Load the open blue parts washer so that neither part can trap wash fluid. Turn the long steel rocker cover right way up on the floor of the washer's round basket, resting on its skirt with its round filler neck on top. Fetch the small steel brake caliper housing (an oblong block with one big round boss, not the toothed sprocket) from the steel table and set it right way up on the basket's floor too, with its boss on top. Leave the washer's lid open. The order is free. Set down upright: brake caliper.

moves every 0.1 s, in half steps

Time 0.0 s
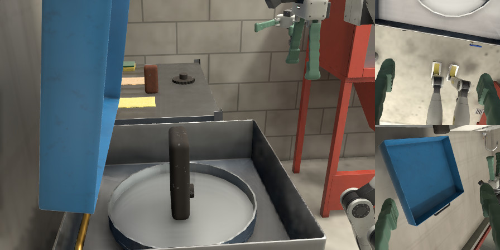C525 R578569615440507420580499440124e655496682 L568570479500600500492500600124e611488420

hold
L499500501501502501500
L497502506502506504500e508494497
L493504510503514511500
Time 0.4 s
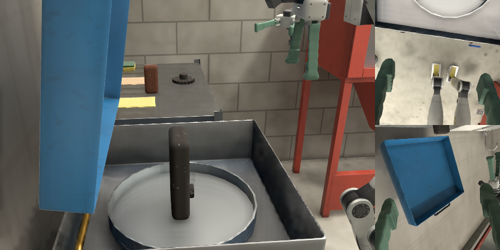C525 R578569615440507420580499440124e655496682 L567570479498600501496499600124e611487420

L488506513505522518500
L478508518508528524500
L470510524513536531500
L459508525516538536500
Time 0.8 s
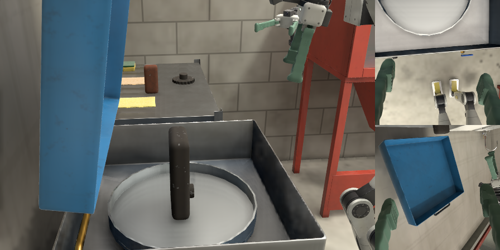C525 R578569616440507420580499440124e655496682 L562572484479597510520494598124e613490414

L450506522519538539500e502556429
L440502518522534541500e496584418
L427500512525528544500e498602417
L415498507526520546500
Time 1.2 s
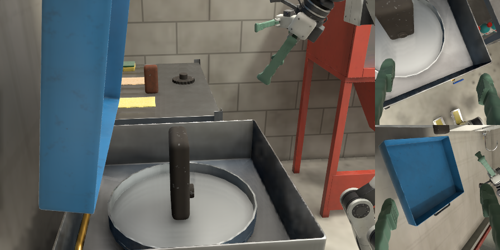C525 R578569615440507420580499440124e655496682 L547572487455583533545489589124e613505398

L408492503528514547500
L405486497526504548500
L402484489526492548500
L406482484523482546500e510566468
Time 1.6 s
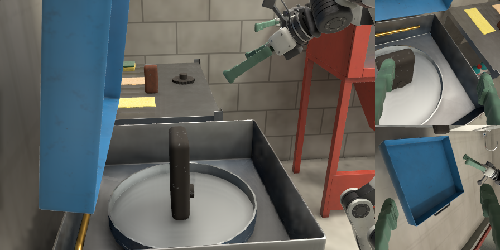C525 R578569615440507420580499440124e655496682 L527570486431556545549490587124e616524386

L411480481519474544500
L423480481515466543500
L435482482510458539500
L447482484504454537500e450528543
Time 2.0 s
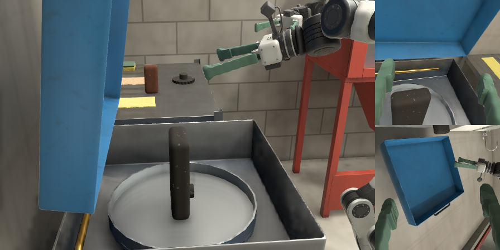C525 R578569615440507420580499440124e655496682 L511565481408529527526494596124e612534386

L460484488500454533500e440514559
L474488490498458528500e442514563
L484488494495464523500e446528562
L491490495495472517500
